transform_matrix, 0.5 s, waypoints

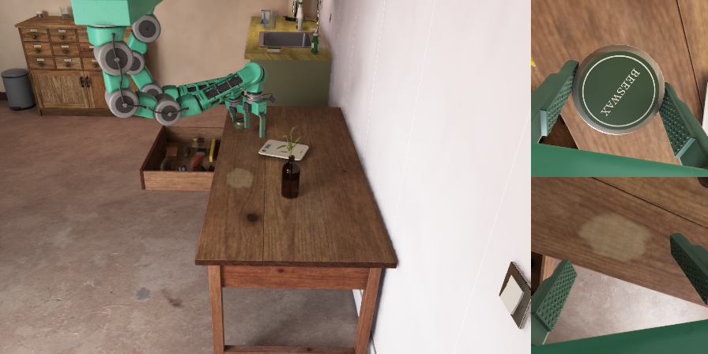R 476 0 965, 1 2 -100, 58 -81 -2, 104. L 398 422 820, 19 29 -94, 83 -56 0, 83. Base. Camera 524 -1804 1753, 0 87 -49, 100 1 1
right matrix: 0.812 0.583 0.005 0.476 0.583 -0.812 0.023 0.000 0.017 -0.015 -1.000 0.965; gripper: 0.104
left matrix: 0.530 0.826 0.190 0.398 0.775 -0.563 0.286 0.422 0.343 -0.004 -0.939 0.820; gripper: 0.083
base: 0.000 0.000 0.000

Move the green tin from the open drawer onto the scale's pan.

right matrix: 0.812 0.583 0.004 0.476 0.583 -0.812 0.023 0.000 0.017 -0.016 -1.000 0.965
left matrix: 0.800 0.523 0.294 0.566 0.490 -0.853 0.182 0.304 0.346 -0.002 -0.938 0.812; gripper: 0.074
